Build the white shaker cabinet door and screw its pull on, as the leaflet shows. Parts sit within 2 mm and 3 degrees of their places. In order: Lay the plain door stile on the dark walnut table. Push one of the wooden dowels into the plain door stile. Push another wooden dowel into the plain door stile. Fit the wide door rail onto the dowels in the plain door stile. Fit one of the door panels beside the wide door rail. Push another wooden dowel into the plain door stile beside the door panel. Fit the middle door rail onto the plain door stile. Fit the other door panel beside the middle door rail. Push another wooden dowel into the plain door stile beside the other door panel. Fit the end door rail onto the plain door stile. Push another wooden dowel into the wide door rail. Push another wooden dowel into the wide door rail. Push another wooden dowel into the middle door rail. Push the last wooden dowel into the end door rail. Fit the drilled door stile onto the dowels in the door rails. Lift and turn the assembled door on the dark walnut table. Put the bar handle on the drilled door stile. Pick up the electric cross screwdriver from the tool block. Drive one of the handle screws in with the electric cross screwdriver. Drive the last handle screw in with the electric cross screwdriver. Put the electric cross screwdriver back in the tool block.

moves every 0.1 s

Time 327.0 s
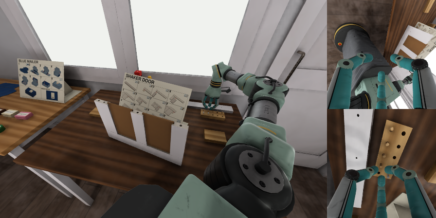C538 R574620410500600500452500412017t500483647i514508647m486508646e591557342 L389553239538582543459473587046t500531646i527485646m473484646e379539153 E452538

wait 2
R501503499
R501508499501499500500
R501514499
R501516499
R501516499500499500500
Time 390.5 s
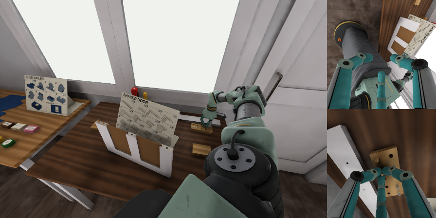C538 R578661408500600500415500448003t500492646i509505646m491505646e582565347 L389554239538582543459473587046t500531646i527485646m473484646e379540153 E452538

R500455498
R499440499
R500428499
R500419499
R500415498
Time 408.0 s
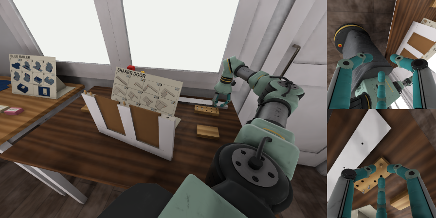C538 R585612406500600500503500400025t500479646i518510647m482510647e597555337 L389554239538582543459473587046t500531646i527485646m473484646e379540153 E452538

Rt500506498i492495496m508495496
Rt500501500i498499499m502499499
Rt500504499i495497499m505497499
Rt500504499i494497498m505497498
Rt500501501i502501502m498501502
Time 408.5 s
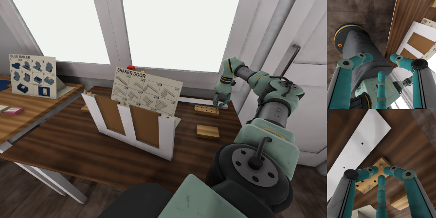C538 R585612406500600500503500400013t500483645i512507645m488507645e597555337 L389554239538582543459473587046t500531646i527485646m473484646e379540153 E452538

Rt500500501i501500500m499500500
Rt500497501i504502502m496502502
Rt500499500m498501501
Rt500500501
Ri501501501m499501501
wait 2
R500502499
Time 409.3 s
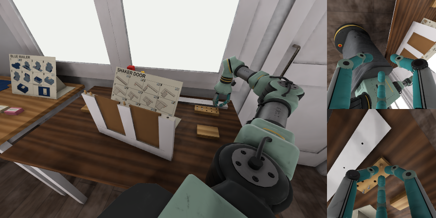C538 R585612406500600500503500400016t500484647i514508647m486508646e597555337 L389554239538582543459473587046t500531646i527485646m473484646e379540153 E452538

R501507500
R501512500
R501516500
R501516500
R501514499
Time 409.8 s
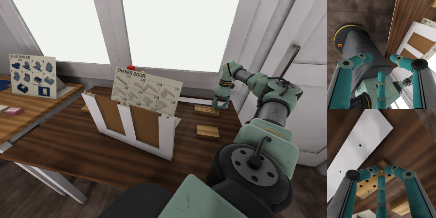C538 R585617406500600500503500400016t500484647i514508647m486508647e596556337 L389554239538582543459473587046t500531646i527485646m473484646e379540153 E452538

R501509499
hold
R500501499
hold
hold
Rt500502500i499499500
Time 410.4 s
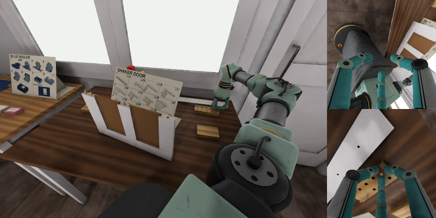C538 R585620407500600500503500400016t500484647i514508647m486508646e596556337 L389554239538582543459473587046t500531646i527485646m473484646e379540153 E452538

Rt500506500i496497500m504498500
hold
Rt500501499i496497500m504497500
Ri495497500m500499500
Rm499500500
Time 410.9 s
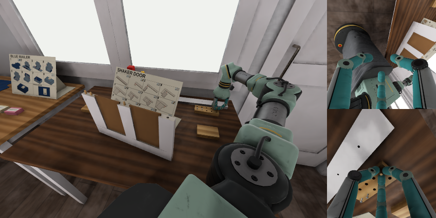C538 R585620407500600500502500400008t500486647i509505647m490506647e596556337 L389554239538582543459473587046t500531646i527485646m473484646e379540153 E452538

Ri495498500
Ri498500500m501500500
Rt500504498i496498497m506497497
Rt500507497i492496495m509495495
hold
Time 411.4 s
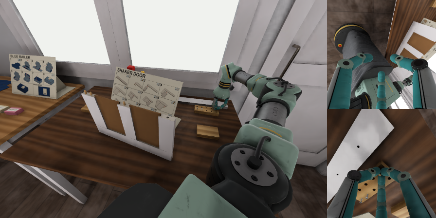C538 R585620406500600500503500400003t500489645i506503646m491506646e596556337 L389554239538582543459473587046t500531646i527485646m473484646e379540153 E452538

hold
Rt500504498
hold
hold
Ri494497496
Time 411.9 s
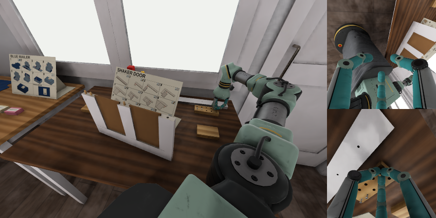C538 R585620406500600500503500400003t500489645i506503646m491506646e596556337 L389554239538582543459473587046t500531646i527485646m473484646e379540153 E452538

hold
hold
R500491499
R499483498500499500500
R495470495501496501500
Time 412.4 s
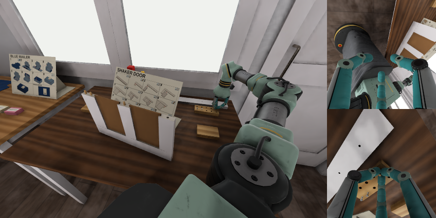C538 R585617406500600500503500400003t500489645i506503645m491506646e596556337 L389554239538582543459473587046t500531646i527485646m473484646e379540153 E452538

R488459490502491502500
R477452480505482504500
R467450472507473506500
R460451465510467507500
R457452463511465507500
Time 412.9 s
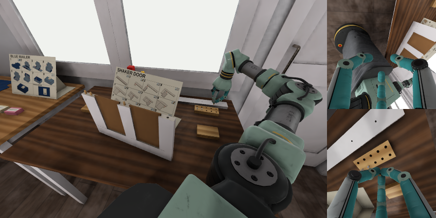C538 R576602400494600506527507404003t500489645i506503645m491506646e602554330 L389554239538582543459473587046t500531646i527485646m473484646e379540153 E452538

R455452462512464506500e516498479
R455453462512464505500e512500484
R455453462513464504500e508502489
R455453462514464504500
R455453462515465503500
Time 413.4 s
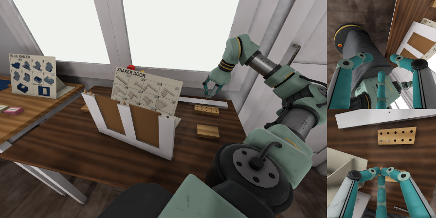C538 R556581384480596519570527434003t500489645i506503645m491506646e608553324 L389554239538582543459473587046t500531646i527485646m473484646e379540153 E452538

R455453462516465503500
R455453462517466502500
R454453462518466501500
R455453462519466500500e487497517
R455453462520467499500e482497523
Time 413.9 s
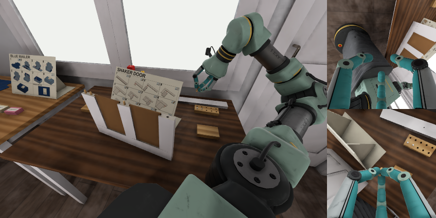C538 R540565371469591528589538476003t500489645i506503645m491506646e607552325 L389554239538582543459473587046t500531646i527485646m473484646e379540153 E452538

R456454463521468498500e476498530
R458456465520470498500
R464463470518474498500
R472470476514480498500
R483481485509487499500
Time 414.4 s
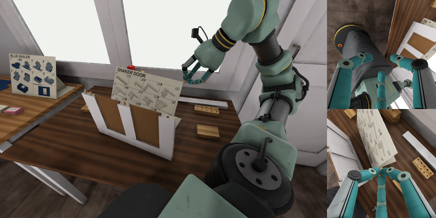C538 R523548358459583538591535524003t500489645i506503645m491506646e597550337 L389554239538582543459473587046t500531646i527485646m473484646e379540153 E452538

hold
R497496497
R500498498
hold
Rt500505497i494498497
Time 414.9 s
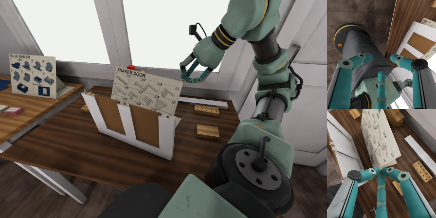C538 R521546357457582538590534528003t500489645i506503645m491506646e594550339 L389554239538582543459473587046t500531646i527485646m473484646e379540153 E452538

B498500495
B493499482
B487497464
B481496448
B477495438
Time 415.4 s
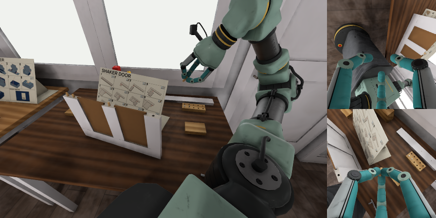C538 R522546357457582538590534528003t500489645i506503645m491506646e591550341 L389554239538582543459473587046t500531646i527485646m473484646e380540150 E452538

B476495436
B479496443
B484497457
B491499475
hold
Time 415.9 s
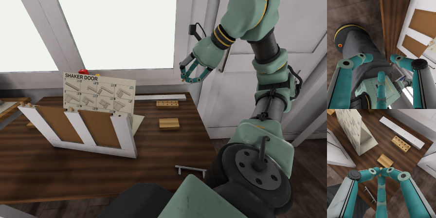C538 R521546357457582538590534528003t500489645i506503645m491506646e592550340 L388554239538582543459473587046t500531646i527485646m473484646e378540154 E452538

hold
hold
hold
hold
hold
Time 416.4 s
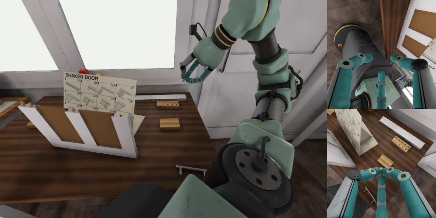C538 R521546357457582538590534528003t500489645i506503645m491506646e594550339 L389554239538582543459473587046t500531646i527485646m473484646e379540153 E452538

hold
hold
R491499501500496497500
R481499502501492493500
R464499504501485487500e448491537
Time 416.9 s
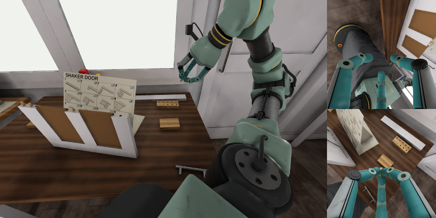C538 R519546358458583537590532531003t500489645i506503645m491506646e591549342 L389554239538582543459473587046t500531646i527485646m473484646e379540154 E452538

R450500506501479483500e438482539
R440499506501475480500e435470534 L500499499
R437499504501472479500e437463526
R438501497500471479500e441461519
R440503489499470480500e442460513
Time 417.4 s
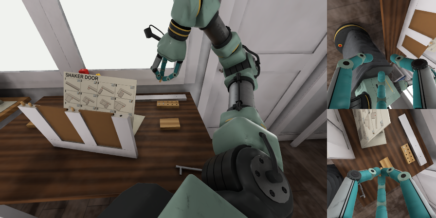C538 R496547359472593524578507562003t500489645i506503645m491506646e567539354 L389554239538582543459473587046t500531646i527485646m473484646e379540153 E452538

R444507479498469481500e444461508
R447509469497468482500
R451512458496468483500
R453514448494468484500
R456516442493468485500
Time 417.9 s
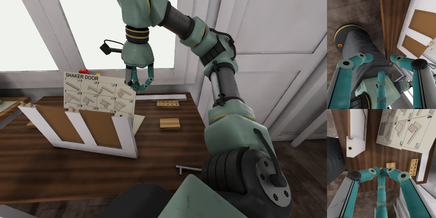C538 R478551347487598512549496587003t500489645i506503645m491506646e545527357 L389554239538582543459473587046t500531646i527485646m473484646e379540153 E452538

R460517441492469487500
R467515448493474489500
R475511459494480492500
R485506474496487495500
hold
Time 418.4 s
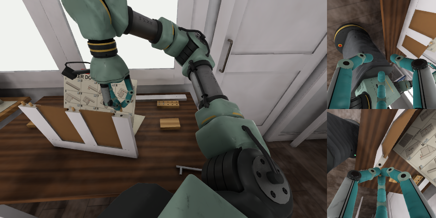C538 R465557327500600501516499599003t500489645i506503645m491506646e523524356 L389554239538582543459473587046t500531646i527485646m473484646e380540153 E452538

hold
hold
hold
hold
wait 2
R503500501
